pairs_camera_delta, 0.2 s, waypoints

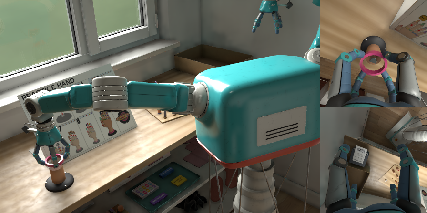R 497 -365 1660, 7 89 46, -93 22 -28, 126, tips 0 -73 123, 72 0 123, 0 72 123, -72 0 123. L -361 179 1219, 7 89 46, -41 -39 82, 55, tips 0 34 123, 34 0 123, 0 -34 123, -34 0 123. Base. Camera 797, -7 -89 -46

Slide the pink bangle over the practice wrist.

R: position x=+0 y=+0 z=+1 | L: position x=+0 y=+6 z=+3 grip=-15 thumb thumb_x=+0 thumb_y=-18 thumb_z=-6 index index_x=-26 index_y=+0 index_z=-10 middle middle_x=+0 middle_y=+26 middle_z=-10 ring ring_x=+26 ring_y=+0 ring_z=-10 | base forward=+0 left=+0 turn_left=+0.0
